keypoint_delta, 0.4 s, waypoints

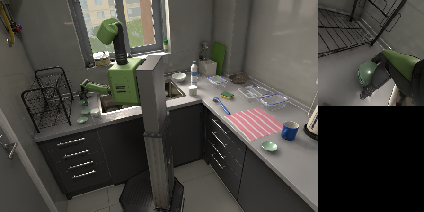R -743 859 1615, 0 100 -2, -66 1 75, 96, tips 15 -9 124, 24 102 125, 6 103 125, -10 40 66. Base. Camera 1710, -4 51 86, 100 8 0

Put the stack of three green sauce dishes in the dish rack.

R500504497500501510502500499t500500500i500500500m500500500r500500500 B500500500
